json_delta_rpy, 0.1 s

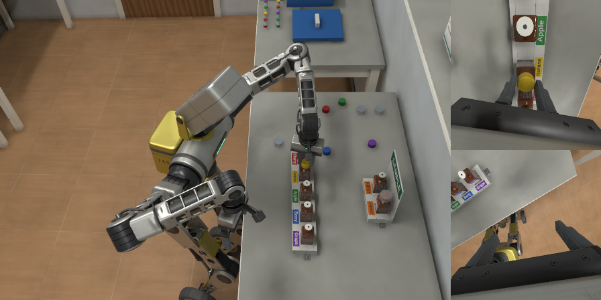R 281 -290 326, 0 0 -100, 0 -100 0, 110. L 371 166 120, 0 0 -100, -100 -7 0, 35. Base. Camera 588 -893 1469, -30 58 -76, 92 37 -8

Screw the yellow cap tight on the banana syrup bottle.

{"left": {"position": {"x": 0.0, "y": 0.1, "z": -0.6}, "grip": 0.00}}
